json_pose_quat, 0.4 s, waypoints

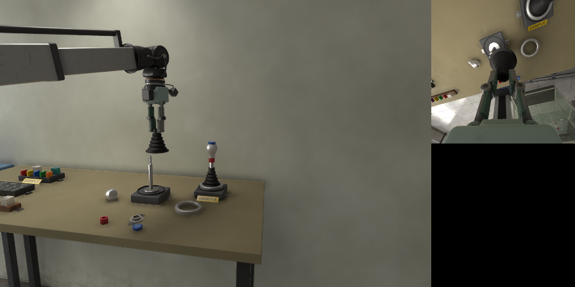R 872 -198 262, 0 0 -100, -15 -99 0, 22. Camera 108 -690 368, 92 34 -18, 35 -94 1
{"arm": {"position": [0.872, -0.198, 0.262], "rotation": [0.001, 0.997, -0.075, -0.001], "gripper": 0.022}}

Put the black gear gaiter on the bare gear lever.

{"arm": {"position": [0.882, -0.161, 0.254], "rotation": [0.000, 0.997, -0.075, 0.000], "gripper": 0.014}}
